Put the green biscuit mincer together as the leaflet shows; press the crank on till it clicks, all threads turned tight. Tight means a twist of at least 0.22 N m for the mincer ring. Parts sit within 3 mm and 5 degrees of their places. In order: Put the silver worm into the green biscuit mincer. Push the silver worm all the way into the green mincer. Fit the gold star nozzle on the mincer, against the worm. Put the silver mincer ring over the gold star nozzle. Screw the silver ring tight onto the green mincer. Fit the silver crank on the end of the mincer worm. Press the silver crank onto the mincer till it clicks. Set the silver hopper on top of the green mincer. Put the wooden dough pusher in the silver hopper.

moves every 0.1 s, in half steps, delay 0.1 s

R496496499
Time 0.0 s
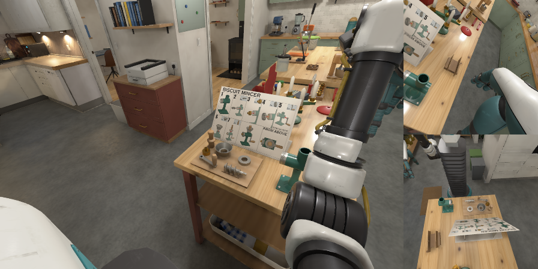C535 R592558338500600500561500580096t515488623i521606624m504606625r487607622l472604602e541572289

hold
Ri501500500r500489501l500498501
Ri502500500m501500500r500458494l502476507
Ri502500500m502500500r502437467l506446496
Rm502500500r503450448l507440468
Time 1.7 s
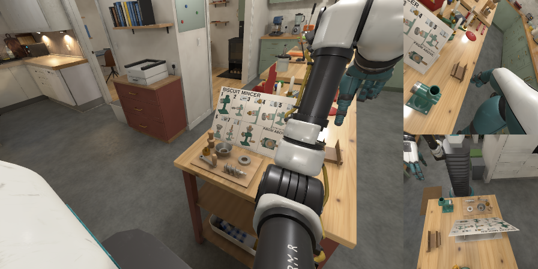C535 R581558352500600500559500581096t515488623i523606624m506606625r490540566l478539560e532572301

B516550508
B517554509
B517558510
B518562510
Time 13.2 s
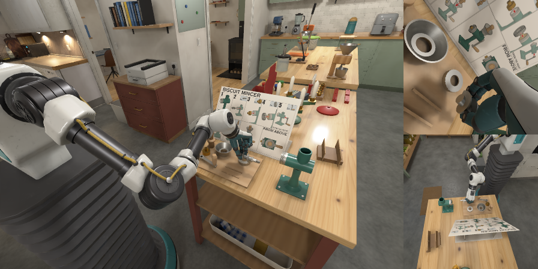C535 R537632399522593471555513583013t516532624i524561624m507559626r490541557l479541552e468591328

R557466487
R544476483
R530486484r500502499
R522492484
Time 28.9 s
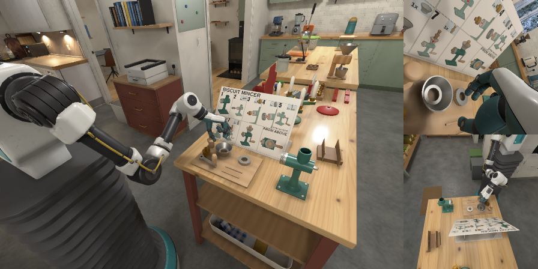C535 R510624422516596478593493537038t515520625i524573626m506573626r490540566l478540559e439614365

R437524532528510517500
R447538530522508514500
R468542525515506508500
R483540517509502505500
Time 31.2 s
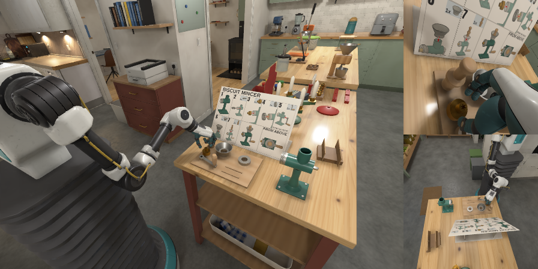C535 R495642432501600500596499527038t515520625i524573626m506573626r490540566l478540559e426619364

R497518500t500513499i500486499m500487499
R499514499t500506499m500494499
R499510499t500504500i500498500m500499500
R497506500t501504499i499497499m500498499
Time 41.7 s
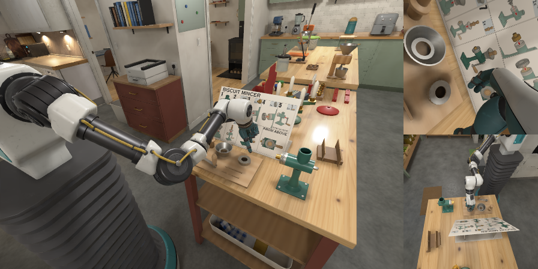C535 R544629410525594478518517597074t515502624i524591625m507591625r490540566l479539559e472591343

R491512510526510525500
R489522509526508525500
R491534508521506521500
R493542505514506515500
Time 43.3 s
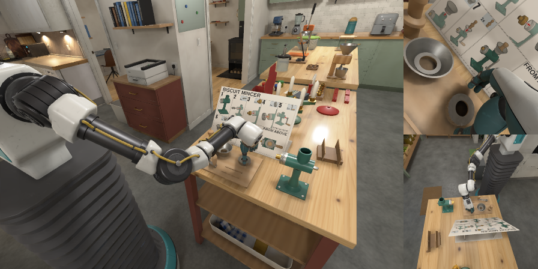C535 R541647413500600500524500597073t515502624i524591625m507591625r490540566l479539559e472591344

R497518500t500513500i500488500m500488500
R497512500t500503500i500499500m500499500
R497510500t500507500i500498500m500498500r500500499l500500499
Rr500500497l500500498
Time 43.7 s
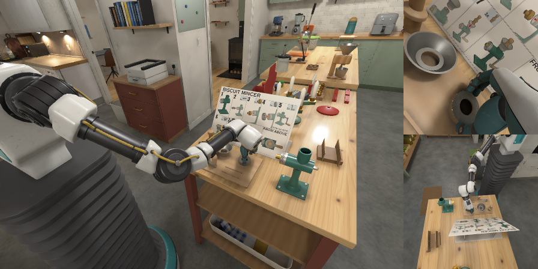C535 R541651413500600500524500597056t515511624i524582625m507582625r490540566l479539559e471592346

Rt501509500i500495500m499495500l500500497
Rt501510499i499494500m499494499r500500497
Rt501511499i499493500m500493499r500500497l500501498
Rt501513499l500501498
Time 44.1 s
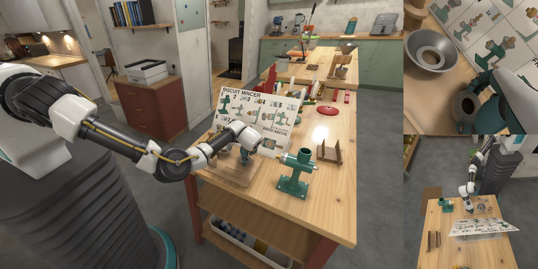C535 R541652413500600500524500597053t515513624i524581626m506582625r490540562l479539556e471593346

Rt501514498i500493499r500501498l500501498
Rt501515498i500492499m500492498r500501498l500501498
Rt501516498
R496498499t501517498i499491499m500491498r500501498l500500498
Rt501519497
R499490499
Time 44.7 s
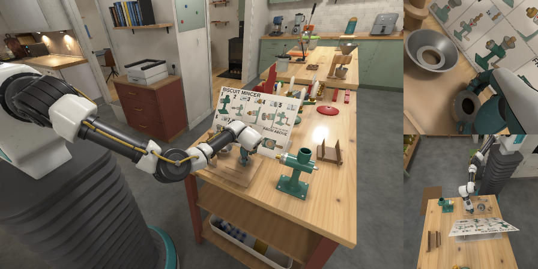C535 R541652413500600500524500597052t515513624i524581625m507581625r490542559l478541553e471593346

R499480499t501521497i499490499m499490498r499501498l500501499
R497466500499500499500
R497454500
R500442497491494495500
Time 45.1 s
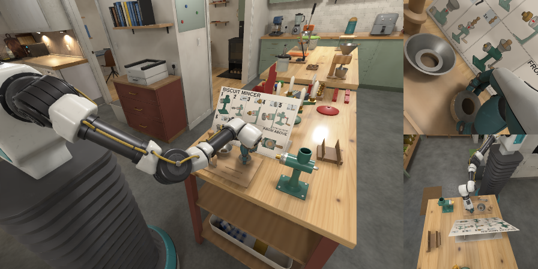C535 R541648413500600500524500597052t515513624i524581625m506581625r490543557l478542552e471592345

R501432493482488490500
R501440493477484487500
R502458491471484485500
R502474491468482485500
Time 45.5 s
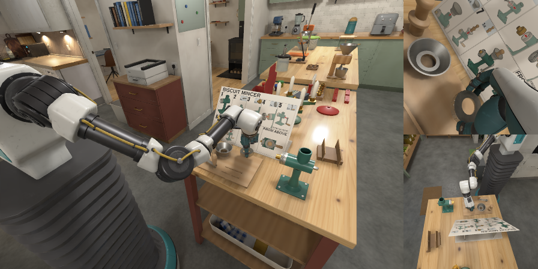C535 R542637411508599487516512598052t515513624i524581625m506581625r489543557l478542552e473589344

R502480491469482486500
R502484491469482486500
R501486490469482483500
R502488489469480483500
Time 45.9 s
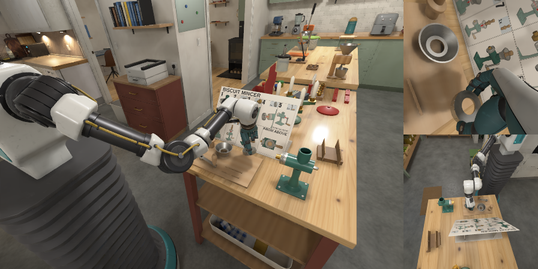C535 R544633408521592467506533594052t515514624i524581625m506581625r489543557l478542552e472590353

R502488489468482485500
R499490489468482485500
R499492489469482486500
R502492489469482486500
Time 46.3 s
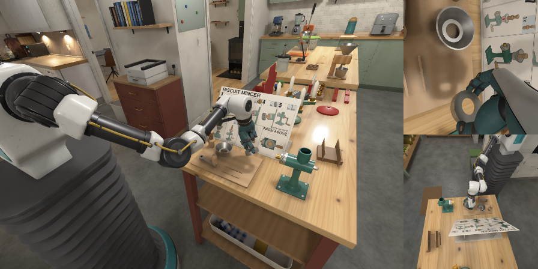C535 R546631405537579451498553585052t515514624i524581625m506581625r489543557l478542552e470593361

R502490489468482485500
R501492487468482485500
R501492487468482485500
R503492487468482485500
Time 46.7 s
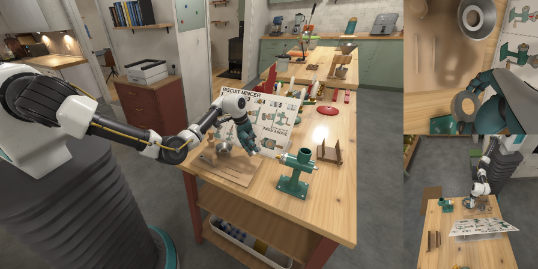C535 R547630402551562440495572570052t515514624i524581625m506581625r489543557l478542552e466595368

R503492487468482485500
R503492487469484486500
R505494486468484488500
R506492484468482488500
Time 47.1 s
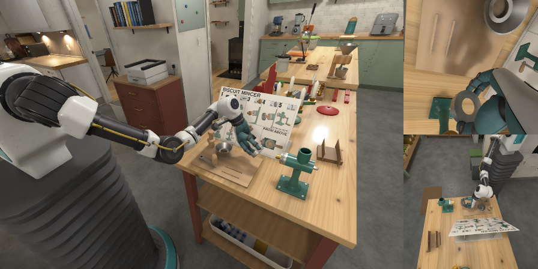C535 R549628399564541436495586550052t515514624i524581625m506581625r489543557l478542552e462597372

R506492484468482485500
R509494481468482485500
R514494478467482486500
R521492473468484488500
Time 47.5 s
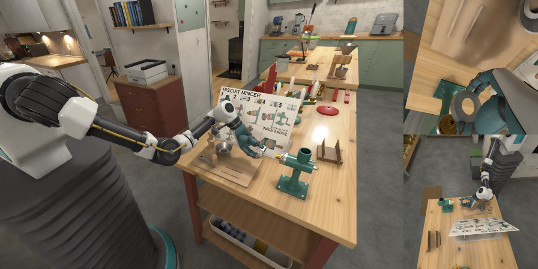C535 R552627396576519438499596528052t515514624i524581625m506581625r489543557l478542552e459600372

R529492470471486488500
R535494467477488490500
R535494469485492492500
R531494474
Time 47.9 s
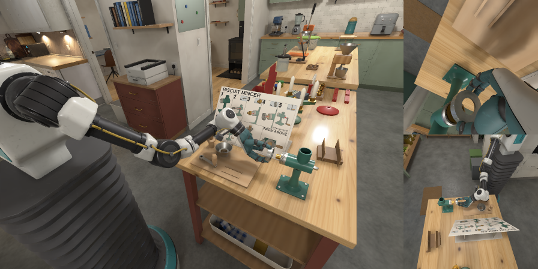C535 R559626390582502443504600509052t515514624i524581625m506581625r489543557l478542552e459601371

R523494480i498489499m501490499r500501499l501500499
R512494489500500500500
hold
hold
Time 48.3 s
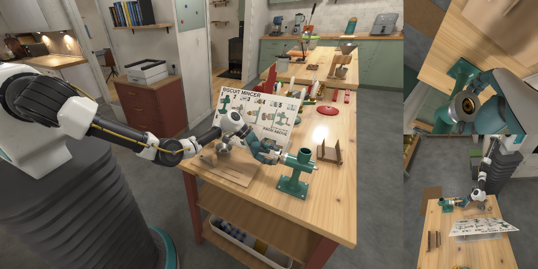C535 R564625387583500444505600507052t515514624i523581625m507581626r490543556l478542551e462599370

R496496499
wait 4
R496494499
hold
hold
R500494497
R504494496500498500500
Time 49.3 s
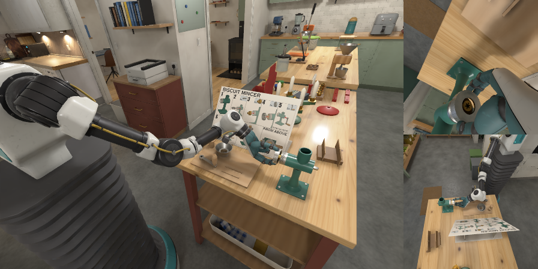C535 R564625387583500444505600507052t515514624i523581625m507581626r490543556l478542551e462599370

R505494494
R504496493
R505496494
R504494496501500499500
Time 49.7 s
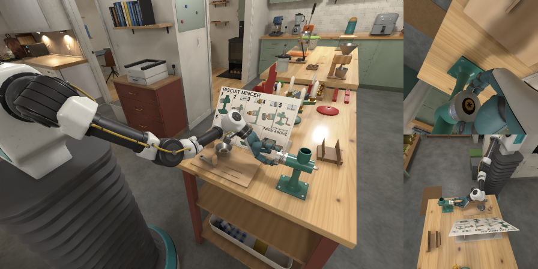C535 R566625386583500445505600507052t515514624i523581625m507581626r490543556l478542551e462598369

R501494496514500491500
R500494497526500483500
R500494497533500478500
R500496497533500478500
